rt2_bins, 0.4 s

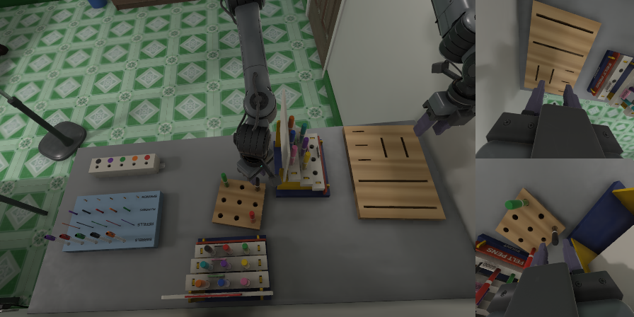R 310 -210 142, 0 0 -100, -67 74 0, 32. L 260 250 253, 0 0 -100, 0 -100 0, 39. Base. Camera 617 -210 838, -47 -7 -88, 3 99 -10

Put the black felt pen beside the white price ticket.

0 127 129 104 128 126 126 168 128 128 128 128 128 128 149 128 128 128
